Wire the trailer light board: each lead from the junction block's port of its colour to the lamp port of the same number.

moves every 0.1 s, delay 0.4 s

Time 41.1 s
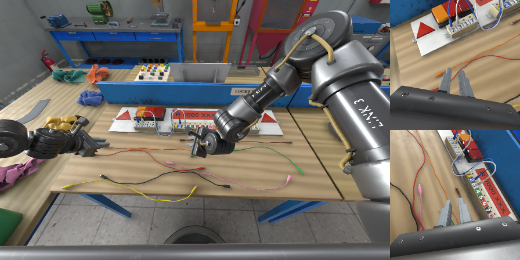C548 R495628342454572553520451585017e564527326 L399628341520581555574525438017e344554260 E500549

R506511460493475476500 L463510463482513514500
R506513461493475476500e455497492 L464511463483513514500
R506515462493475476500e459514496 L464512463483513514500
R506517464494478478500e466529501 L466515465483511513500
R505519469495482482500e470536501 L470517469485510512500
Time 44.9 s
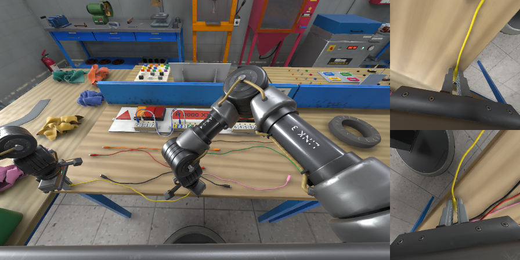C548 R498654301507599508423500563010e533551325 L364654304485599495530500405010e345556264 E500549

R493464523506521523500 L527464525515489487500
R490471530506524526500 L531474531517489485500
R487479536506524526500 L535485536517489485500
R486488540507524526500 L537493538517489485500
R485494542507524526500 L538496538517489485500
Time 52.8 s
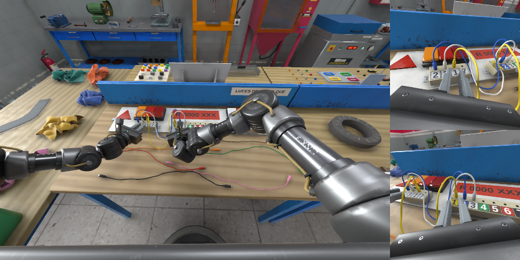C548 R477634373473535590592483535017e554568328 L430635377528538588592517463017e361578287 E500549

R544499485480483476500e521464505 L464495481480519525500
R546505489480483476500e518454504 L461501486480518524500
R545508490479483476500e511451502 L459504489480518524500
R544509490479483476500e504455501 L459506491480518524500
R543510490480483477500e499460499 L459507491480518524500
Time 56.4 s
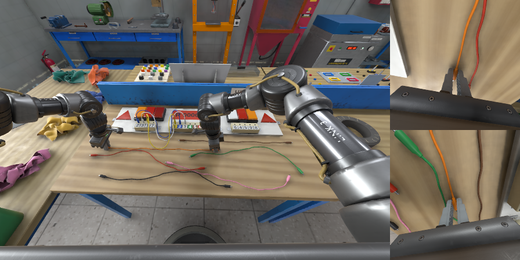C548 R528655350520598499503500600010e559553330 L385655354479598501496500400010e376552310 E500549

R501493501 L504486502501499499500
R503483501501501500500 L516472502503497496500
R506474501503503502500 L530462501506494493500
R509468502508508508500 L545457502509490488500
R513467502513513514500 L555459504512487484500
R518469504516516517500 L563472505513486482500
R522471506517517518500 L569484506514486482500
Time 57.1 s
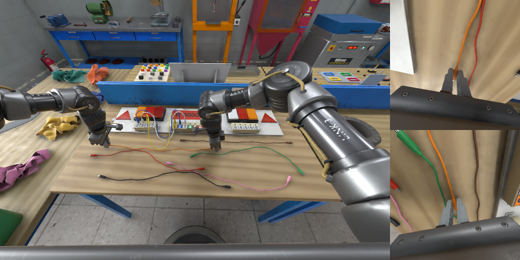C549 R529651350520598500504499600010e561550329 L389648354482598503499503400010e375549307 E500549

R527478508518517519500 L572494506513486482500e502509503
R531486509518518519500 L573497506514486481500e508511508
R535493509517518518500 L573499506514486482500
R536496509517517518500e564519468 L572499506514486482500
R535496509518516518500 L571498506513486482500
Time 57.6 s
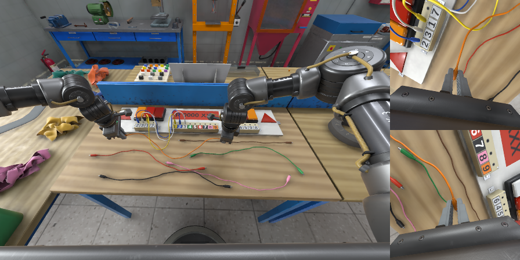C548 R537635353498597523530479593011e588540327 L418633357506597523525521405010e370544303 E500549

R534497509518517518500 L570499506513486482500
R535497509518517517500 L570499505514486482500
R535497510518517518500 L571499505514487483500
R534497510517516518500 L570498506514487483500e546534521
R534497512518517517500 L569499506514486483500e551538518
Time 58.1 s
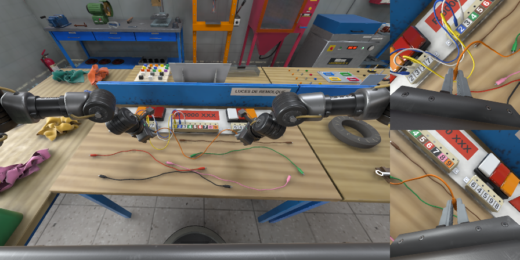C548 R554631357481582554564468570010e622547311 L455632360526584548554529421010e378551310 E500549

R532497517518517517500 L569499506514486483500e554538515
R528498523518517517500 L567499506514487483500e561524514
R520500529519516517500 L567499506514487483500e576506516
R513502533518516516500 L565499510513486484500e587492515
R506504534516514514500 L558501522513487485500e588491507
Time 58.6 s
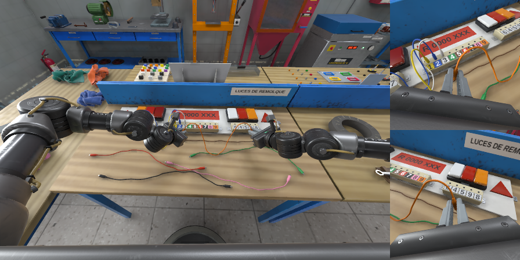C548 R571630362481556581589476537010e643565287 L490631363533560573579524444010e399568321 E500549

R500504534514512512500 L549502535513488485500
R496504530509507508500 L532505541511490487500
R494503525 L517504541508492491500
R495504519 L508505535505496495500
R496506513 L505505528
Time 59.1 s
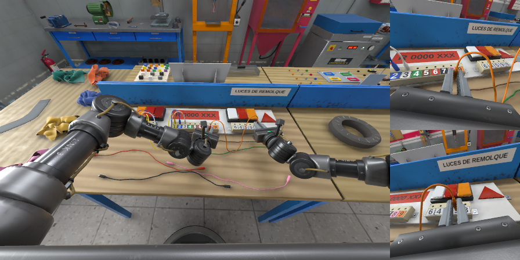C548 R580631377495527596600496507010e639583285 L522631369527533591595509469010e436572327 E500549

R498507507500500500500 L503508519
R499508503 L501510512500500501500
R499506501 L500509505
R499504500 L499507502
hold
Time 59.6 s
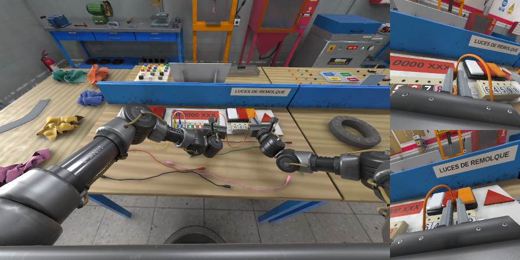C548 R580634387498521598600500502010e632590290 L530633386522521595598499478010e455577324 E500549

hold
L500500500
hold
hold
R499504499e498500503 L500502499
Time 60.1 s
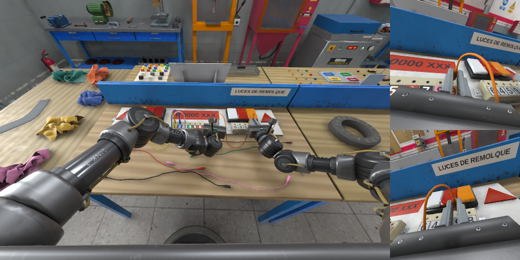C549 R580636387498521598600500502010e631591291 L530637389521521595598500478010e457580322 E500549

R499508499 L500504499
R499510500 L499507500
R500511500499500500500 L499510500499500500500
R500513500498500500500 L500513500498500500500
R500516500 L500516500497500501500
R500515500 L500515501
hold
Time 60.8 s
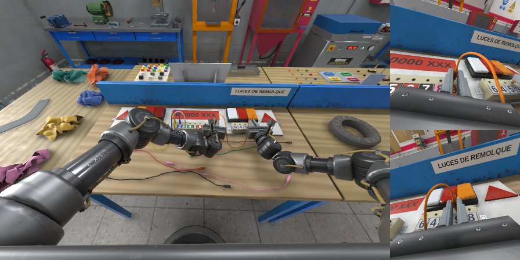C549 R579639387498521598600500502010e630592292 L530639389521521595598500478010e457581322 E500549

hold
R500515501496500499500 L500514501
R500518501495500499500 L500518501496500501500
R500519501 L500519501
R500518501 L500518501
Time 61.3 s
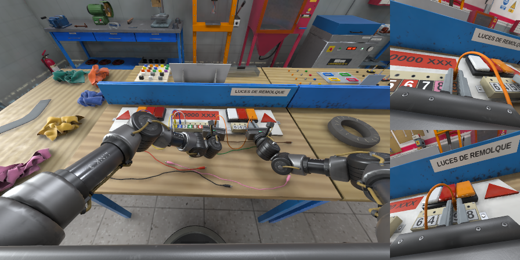C548 R580641389498520598600501502010e628594293 L530641390521521595598500478010e459583322 E500549

R500511500496499499500 L500510501497501501500
R500504500498499499500 L500503501498501501500
R500502500 L500502501499500501500
L500501500499500500500
hold
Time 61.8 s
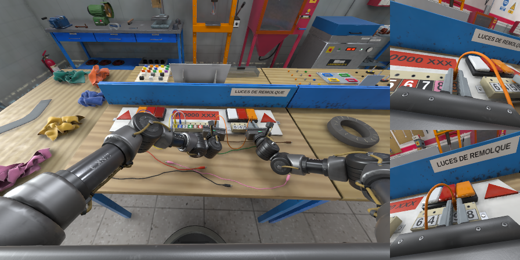C548 R580641389498520598600500502010e628595294 L531641390521520596598500479010e460584322 E500549

R499502500499500500500
hold
hold
R500502500499500500510 L500501500500500500510
R500502500499500500507 L500501500500500500507
hold
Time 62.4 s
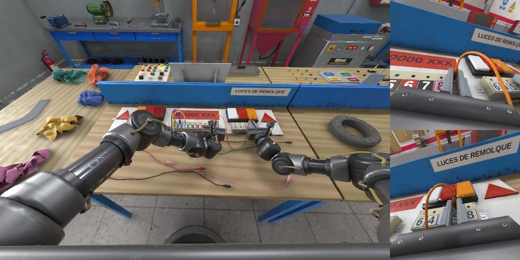C548 R579641387498520598600500502010e629594292 L530641388522521595598500478010e458582321 E500549

L500500501
R499499498 L499499497
R499498493 L497498490
R500497485499499499500 L494494477498501502500
R501495477498497497500 L490489463495504506500
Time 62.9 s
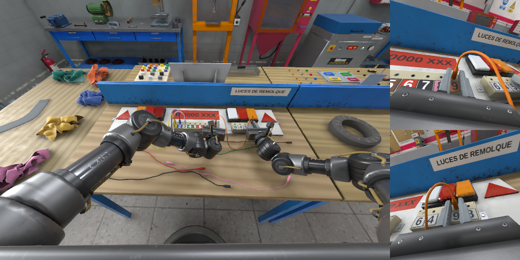C549 R579641387498521598600500502017e629594291 L530641388522521595598500478017e458583321 E500549

R500491470495493493500 L484482454492507510500
R497488466491489489500e528468486 L477475449490510512500
R494485466488487487500 L469473454489511513500
R493484470488487487500 L461478465490511513500
R492483473489487487500 L457486476491510512500e427536482
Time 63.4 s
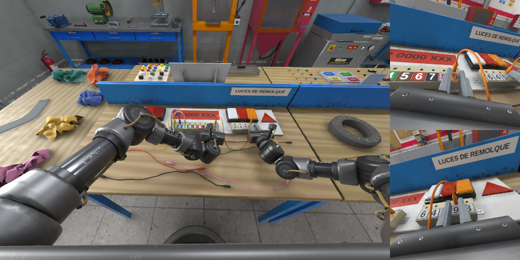C549 R579640380496524597600498505017e631593289 L527638377524526594597504475017e453579323 E500549

R490486476490488488500 L455493484491509511500e436548473
R488488477490489489500 L455498491492509510500e450553465
R486490479490489489500 L452500495492508510500e465543470
R481492479489488488500 L446502495492509511500e469506484
R475495478488487487500 L440502494490510513500e462472499
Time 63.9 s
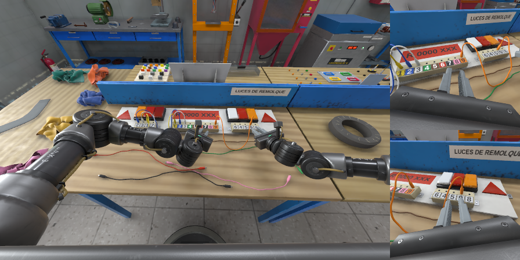C549 R577632365483543589594479528017e644576282 L510628359531548582588518456017e422582323 E500549

R469499479487486486500 L435503494489510515500e453452502
R466501481486485485500 L431503493488510515500e448446495
R464501482486485484500 L429502492487511515500e447451486
R464501481486485483500 L430502491487512515500e451461479
R465502481486485483500 L430502491487512515500e458461477
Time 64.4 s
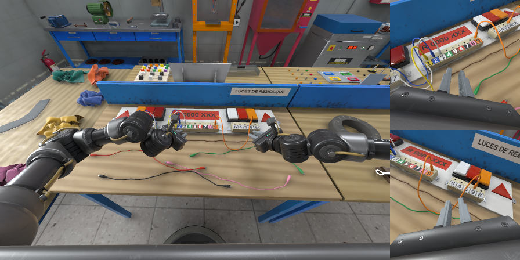C548 R566628354477562575580469551017e645562285 L484628355533565568575526439017e400592313 E500549

R465503481486485483500 L429503492487512516500e463463477
R464504481486485483500 L430503492487512516500e470464479
R463504481486485483500 L430505491487512515500e474466479
R463506480485484483500 L429506491487512515500e480467482
R464507480485484483500 L429508491487512515500e486472486
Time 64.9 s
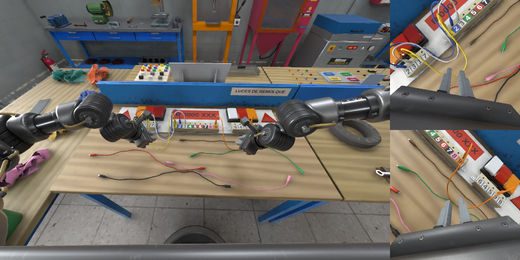C549 R549629344479583552554465577017e623544310 L449629351524585547553529420017e375570305 E500549

R463508481486484484500 L429508491487512516500
R464510481486485484500 L430510491487513516500
R464511481486484484500 L429510491487513516500
R465512481486484484500 L430511492488512516500
R469515483488487487500 L435512493489511515500e504477503
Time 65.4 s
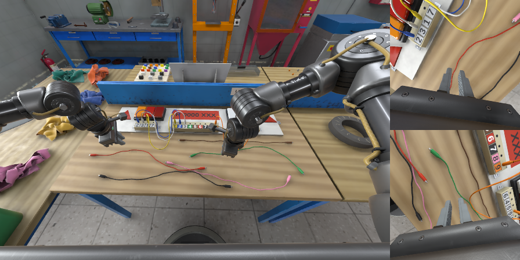C548 R531632335496597525521476595017e588533325 L413632347508597523528520406017e362554295 E500549

R475518486491491490500 L442513493491510513500e506473506
R486517492495494494500 L460513496494506509500
R495514496 L481516497
R499508499 L496512499
L500506500
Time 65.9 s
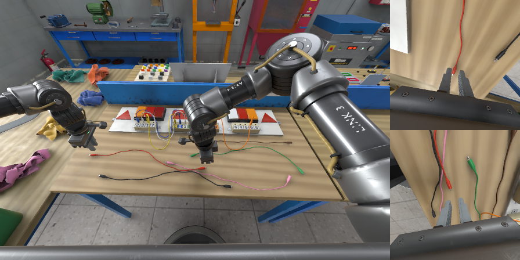C548 R514638326517598504492497600017e555535328 L379638343485599503504504400017e361549293 E500549

hold
R501500500
hold
hold
hold
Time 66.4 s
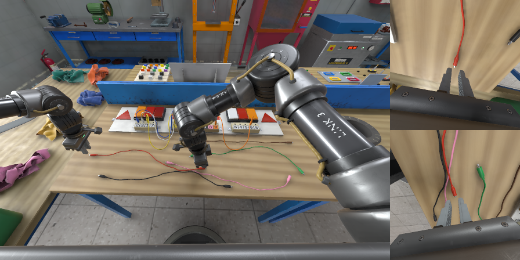C549 R511643324521598502489500599017e546540327 L371643342480598500501500400017e362547294 E500549

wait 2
R498504500500499500500 L503504500
R496510500500498500500 L505510500
R494517500500498500500 L506517501
R494521500500497500500 L506521501500499500500
R496519500 L504518500
R499514500 L501513500
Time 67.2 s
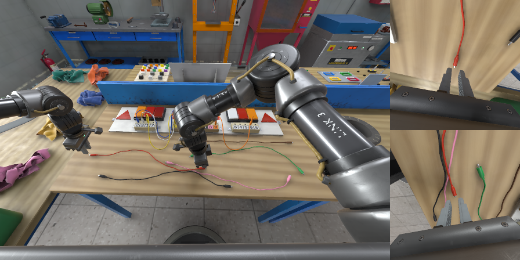C548 R511643324521598502488500599017e546541327 L371643342480598500501500400017e362547295 E500549

R500509501 L500509500
R500507501 L500507499
R500505501 L501506500
R500504501
L500502500
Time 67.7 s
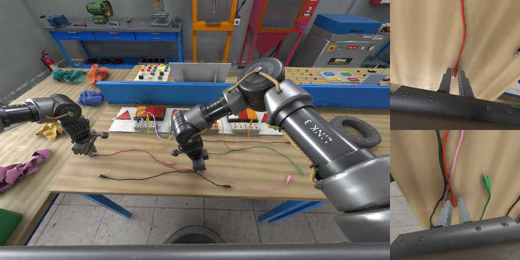C549 R508652324521598503485500599017e542548327 L373652342480598500502500400017e364552297 E500549

hold
hold
R500502500500500500483 L500502500500500500483
hold
hold
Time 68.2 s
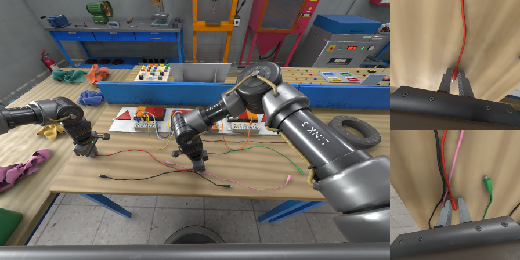C548 R508654325521598503485500599017e542549327 L373654343479598500502500400017e364553298 E500549

hold
hold
hold
R500497501 L501494501
R501491501 L504484502
R504479503502502502500 L517470504503496496500
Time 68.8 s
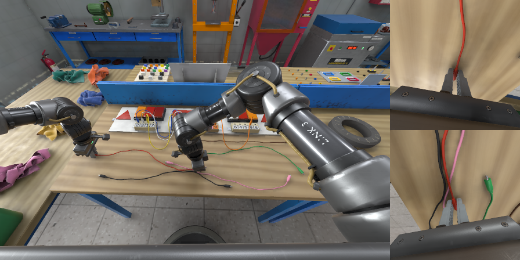C548 R508654325521598503485500599010e542549327 L373654343479598500501500400010e364553298 E500549

R508469506505506506500 L532460505507492492500
R513463509509511512500 L547456507512488487500
R517463512514517517500 L557459509515486484500e489486485
R522468517516520520500 L566474511516485482500e494493491
R528475522517521521500e565484497 L572487513516485481500
R532486526517520521500e566498495 L573496513516485481500
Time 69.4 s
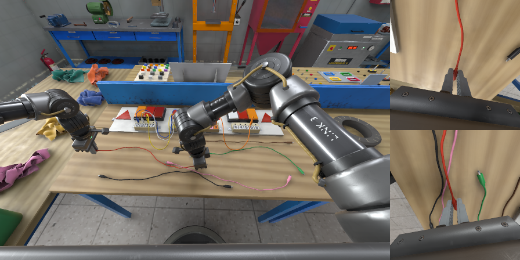C549 R510647326518598506488497599010e547543327 L380644344484599503507505400010e363548295 E500549

R534492528517520521500 L574497515516484481500
R535498527517520520500 L574499513516484481500
R535497528518520521500 L575499513516484481500
R534497528518520521500 L575498513517485481500
R533497527517519520500 L572498513516485482500
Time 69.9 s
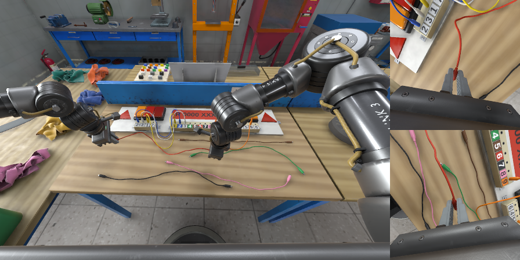C548 R521632335491594532526472592010e578534327 L412632349509595530536525410010e361546293 E500549

R531498525516518519500 L567499512515486483500
R529498524515517518500 L562499511514487485500e538532527
R527497523514515516500e555570443 L557499509513488486500e539532522
R525496523514514515500e539573443 L554498509512489487500e538534518
R524496524513514514500e520568451 L551498509512489487500e539529516
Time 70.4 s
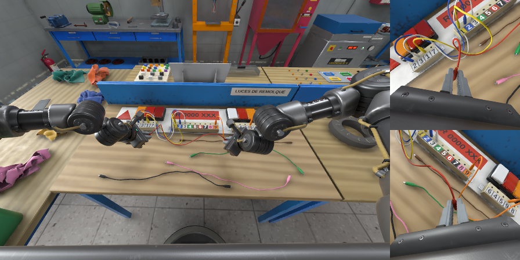C549 R538631349476574563566465566010e612550318 L449631356525577558567530432010e371558305 E500549

R520496526513514514500e503561464 L549499508511489488500e547511522
R516498528513513513500e490554477 L547499508511489488500e562489530
R512500529514514514500e481546490 L548499510511490488500
R509502534515515515500e470542501 L548500521513488487500
R504503539516516516500 L549500533514487485500
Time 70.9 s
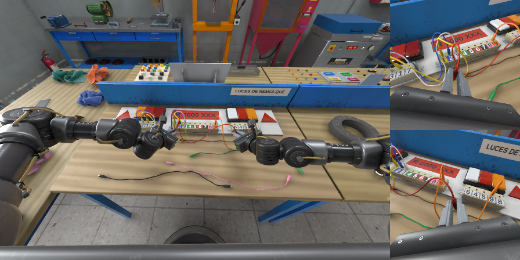C548 R552631360480552583589475538010e634581293 L478630361527556578586523454010e391573316 E500549

R500504538512513513500 L537503541513488486500
R496504533507508508500 L520505544510490488500
R495503525 L507506539506494492500
R496504518 L504506531
R498506511501499500500 L502508522e501516497
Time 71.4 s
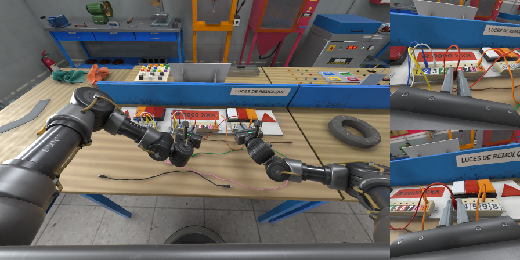C548 R558632376493528596599493510010e624603288 L502630370520532593597510476010e429567328 E500549

R499508506 L501511513
R498507502 L499512507
R498505501500500500500 L499508503500499500500
L499505500
L500502499500500500500
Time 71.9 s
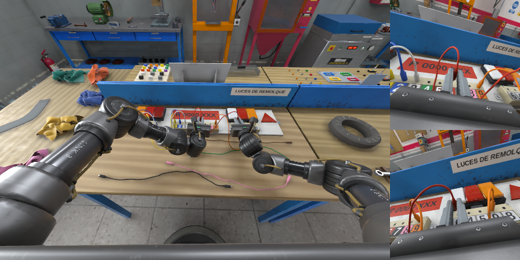C549 R558634387498521598600500502010e617607292 L509633387514520597599500486010e441574326 E500549

hold
hold
hold
hold
hold
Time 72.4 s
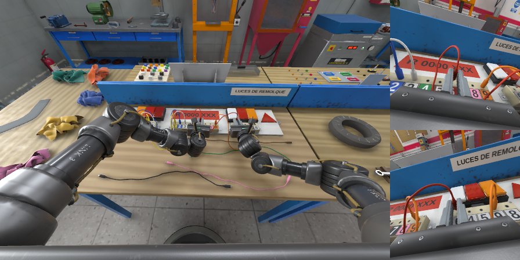C548 R558637388498521598600500502010e616608292 L509636389513521597599500487010e441578325 E500549

L499500500
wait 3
R500502499 L499502499
R500505498 L499504499
R500508499 L500507500
R500510500499500500500 L500509500499500500500
R500512500498500500500 L500513500498500500500
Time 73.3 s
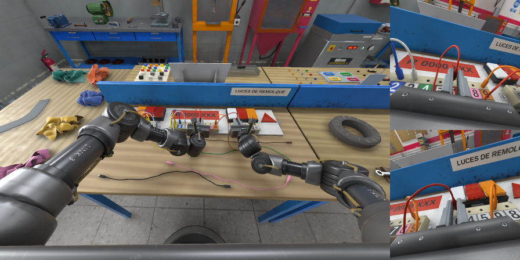C549 R558637388498521598600500503010e616608292 L509636389514521597599500486010e441578325 E500549

R500515500 L500515500
R500515500497500499500 L500515501497500501500
hold
hold
hold
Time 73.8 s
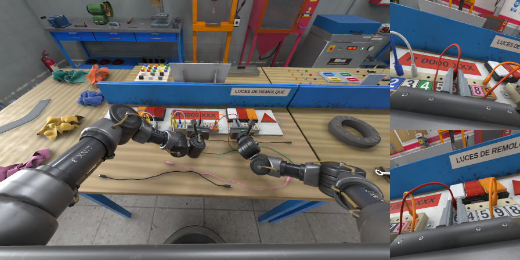C548 R558640389497521598600500503010e615609293 L508640390513521597599499486010e442580326 E500549

R500513500
R500516500 L500512501
R500522501495500500500 L500516501
R500524501494500499500 L500518501496500501500
R500523501 L500519501
R500515500495500499500 L500514501496501501500
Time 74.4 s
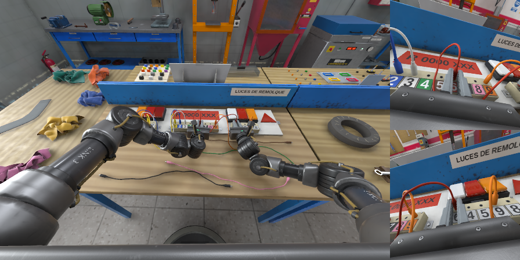C548 R558640389498520598600500502010e615610293 L509641390513521597599500487010e443581326 E500549

R500504500498500499500 L500506501498501501500
R500498499499500499500 L500502500
R500497499
L499501500499500500500
hold
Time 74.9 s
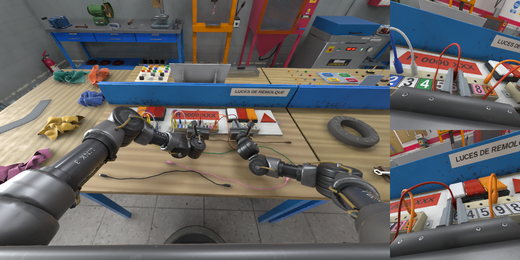C548 R558641390498520598600501502010e614610293 L509641391513520597599500487010e444581326 E500549

hold
R500497499501500500510 L499501500500500500510
R500497499501500500507 L500501500500500500507
hold
L500501500
R500501499 L499501499
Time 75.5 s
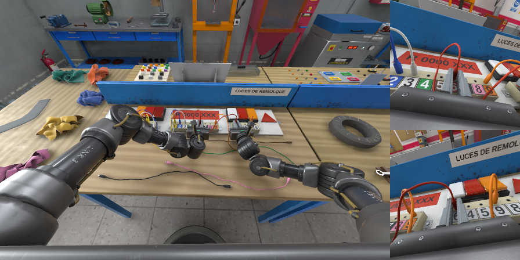C549 R558641388498521598600500502010e614610291 L508640389514521597599500486010e443580325 E500549

R500499493 L499499494
R500497484499498499500e509496496 L499497488499500501500
R501493473497493493500 L497495479497504505500
R503490466495486486500 L495493472494508509500
R505485463494480480500 L493491470490512514500
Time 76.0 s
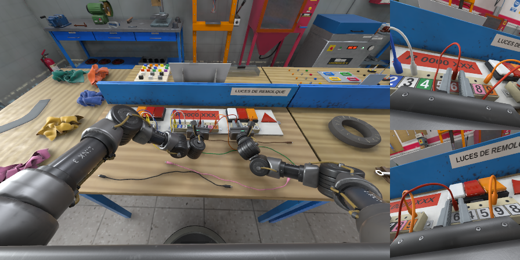C549 R558640388498520598600500502017e615610291 L508641389514521597599500486017e443580325 E500549

R507482464493477477500 L493489470488515517500
R508482467492477477500 L492487473487517518500
R509483469492478478500 L492486475488517517500
R511486472493480480500 L491486478489515516500e457533483
R513489474493481482500 L491487480490514515500e475536483
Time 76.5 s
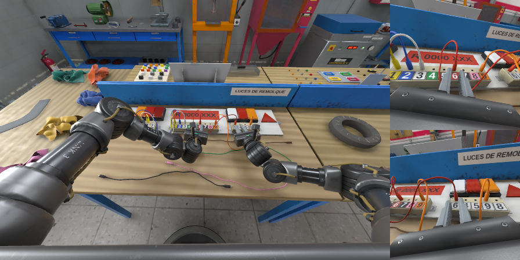C549 R559636374486528595597484519017e628601286 L506638378520531593597510476017e435574327 E500549

R515493475493482482500 L490489482490513514500e492520491
R519497474492481480500 L487491481489514515500e504494503
R524500472492478478500 L484492477488516518500e507471512
R529502470491476476500 L480495476487517520500e505454515
R530503469490476475500 L477498476486517521500e503444514
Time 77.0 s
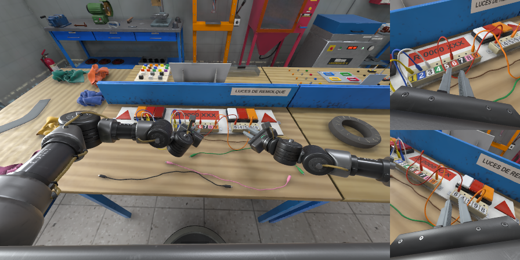C548 R564628359467547582572457554017e646576278 L503631366531555578581528448017e413583321 E500549

R530504469490476475500 L475501476485517521500e501442511
R530505470491476475500 L474503477485517521500e503445508
R530506471491476475500e501492499 L474505477485517521500e506451505
R530507471490476474500e497486508 L475506477486517520500e512456502
R530508470490475474500e496484512 L475508477486518520500e516459502
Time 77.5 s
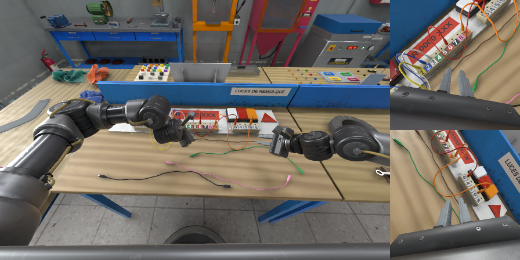C548 R576628345463571560528446580017e653561270 L494628355529578556552536423017e413569325 E500549

R530509471491475474500 L475511478485518520500e521462501
R530511472491476475500 L476511479485518520500e527467501
R530513472491476475500 L477513480486517520500e532474501
R528515473491477476500e491491523 L479516481488516519500e534485501
R526518475492479478500e488490524 L481519484490514516500
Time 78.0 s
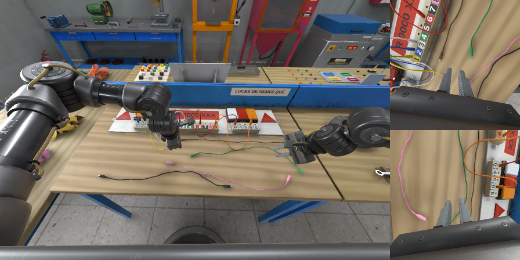C548 R590631330478591535470460587017e653554270 L481631343511595528514527405017e417546327 E500549

R519518483495486484500e491494517 L486519489493509510500
R510517490497493492500 L492517495
R503513496 L498512497499501501500
R501506499 L500505499
hold
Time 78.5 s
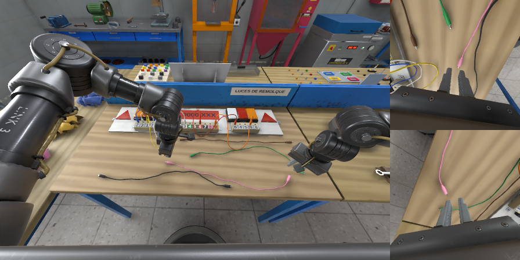C548 R604638316507598518428493569017e649550278 L470638333483598507480504402017e431536328 E500549

hold
hold
hold
R498505498 L502506499
R497512495 L504512498
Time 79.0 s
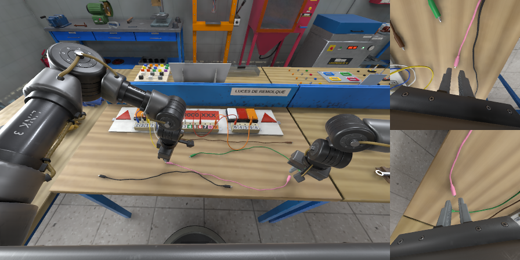C549 R607643313513598516424500565017e648551280 L468643332480598505476500403017e433540329 E500549

R496519494500501499500 L505520498
R496523494 L504522498
R497520496 L502521498
R499515498 L500515500
R500509499 L500509500
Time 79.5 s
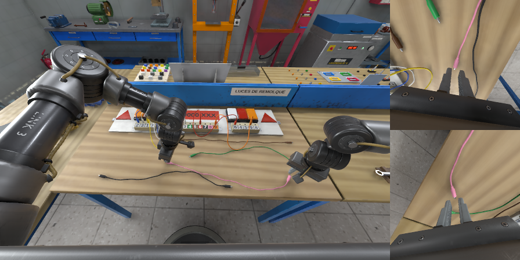C548 R607645313513598516424500565017e648552281 L469645331480598505477500403017e434542329 E500549

R500506500 L500505500
R500503500 L500503499
hold
hold
R500502500500500501483 L500502500500500500483
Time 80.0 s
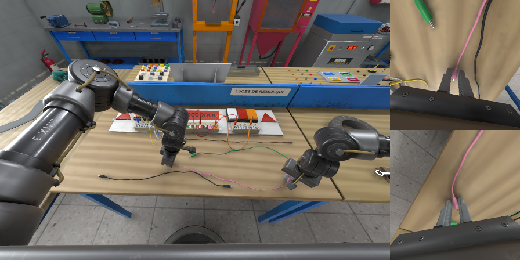C549 R606654311514598516424501565017e647557283 L470654331480598505477500403017e436549329 E500549

hold
R500502500500500500500
hold
hold
hold
